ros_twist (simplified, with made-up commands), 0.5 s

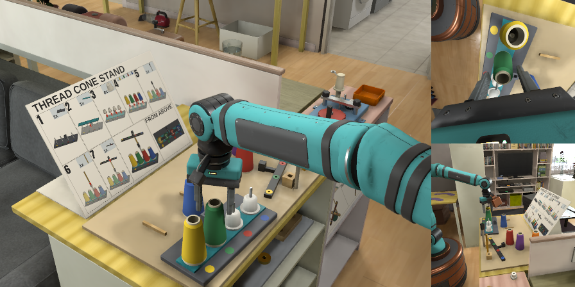R 620 72 133, 0 0 -100, 64 77 0, 57. Camera -101 484 820, 73 -42 -53, -50 -87 0

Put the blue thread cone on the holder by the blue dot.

twist: {linear: {x: 0.082, y: -0.011, z: 0.088}, angular: {x: 0.00, y: 0.00, z: 0.00}}
gripper: {position: 0.063}
